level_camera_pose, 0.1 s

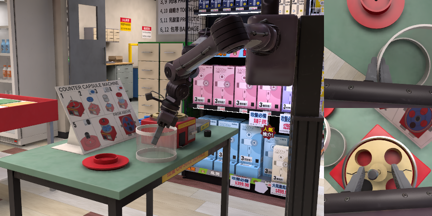R 33 273 1604, -47 87 -14, -28 0 96, 55. L -25 334 1297, -40 92 0, 0 0 100, 4. Base. Camera 420, 0 16 99, 100 -1 0
R508568651453587486472500596055 L494584574460592500500500600004 B500500500

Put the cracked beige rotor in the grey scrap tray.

R508569651 L494584574460592500500500600000
